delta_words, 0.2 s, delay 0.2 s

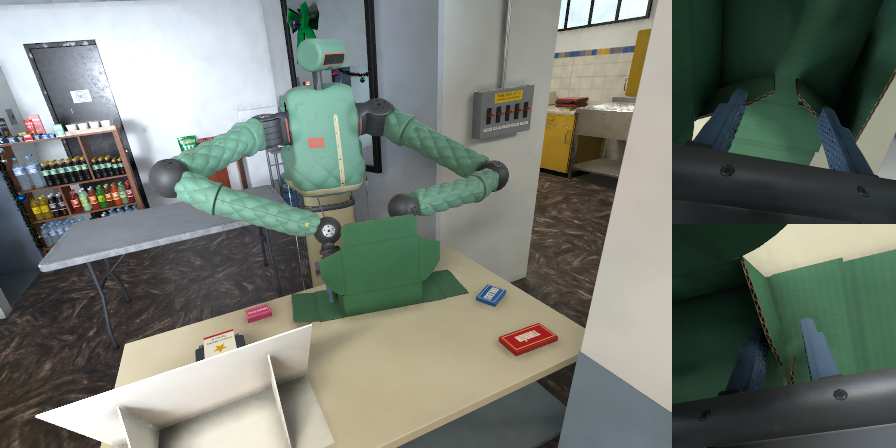R -58 641 926, 6 92 -38, -99 0 -16, 32. L 159 596 980, 0 100 0, -15 0 99, 67. Base. Camera 676, -4 39 92, 100 10 0

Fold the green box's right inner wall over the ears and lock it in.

R left 7 down 5 near 2 tipnear 5 tipright 1 close 16 L down 7 away 1 tipaway 0 open 1 B500500500
